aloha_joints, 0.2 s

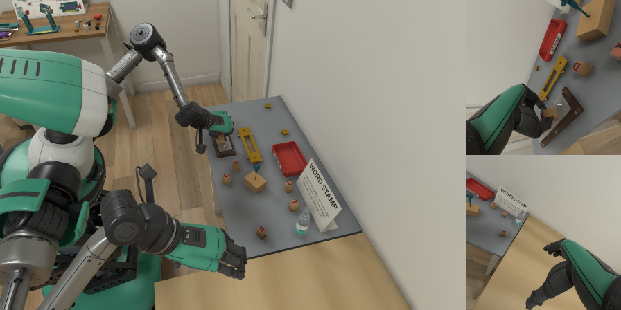R joints 140 85 -78 114 -89 93 -151, 491 -359 226, 0 0 -100, 100 0 0, 96, tips 15 -12 123, 21 106 124, 4 106 125, -13 107 122, -28 104 102. L joints 146 35 -118 117 71 -93 74, 547 172 64, -6 50 -87, -99 -12 1, 7, tips 17 -31 124, 16 -61 126, 6 -45 63, -10 -43 56, -22 -42 51. Torso joints 83. Camera 520 -605 765, 6 69 -72, 99 -10 -1
[2.556, 0.612, -2.060, 2.049, 1.245, -1.623, 1.287, 0.07, 0.017, -0.031, 0.124, 0.016, -0.061, 0.126, 0.006, -0.045, 0.063, -0.010, -0.043, 0.056, -0.022, -0.042, 0.051, 2.445, 1.479, -1.369, 1.994, -1.558, 1.630, -2.627, 1.00, 0.015, -0.012, 0.123, 0.021, 0.106, 0.124, 0.004, 0.106, 0.125, -0.013, 0.107, 0.122, -0.028, 0.104, 0.102, 0.083]

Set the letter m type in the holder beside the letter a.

[2.553, 0.628, -2.065, 2.050, 1.225, -1.601, 1.257, 0.00, 0.017, -0.044, 0.120, 0.018, -0.046, 0.120, 0.006, -0.044, 0.063, -0.011, -0.043, 0.055, -0.022, -0.042, 0.051, 2.445, 1.479, -1.368, 1.994, -1.558, 1.631, -2.627, 1.00, 0.015, -0.012, 0.123, 0.021, 0.106, 0.124, 0.004, 0.106, 0.125, -0.013, 0.107, 0.122, -0.028, 0.104, 0.102, 0.083]
